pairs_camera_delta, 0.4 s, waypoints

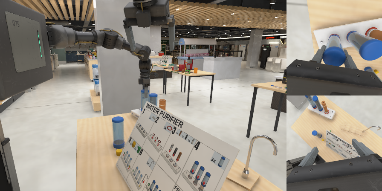R 25 -150 533, 16 71 69, 95 7 -29, 110. L 13 -5 1221, 0 97 26, 18 26 -95, 55. Base. Camera 480, 0 -97 -26

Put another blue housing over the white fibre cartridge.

R: position x=+0 y=+0 z=+0 | L: position x=+0 y=-1 z=+0 rotation rx=-0.2 ry=+50.6 rz=+13.9 grip=-4 | base forward=-1 left=+0 turn_left=+0.0
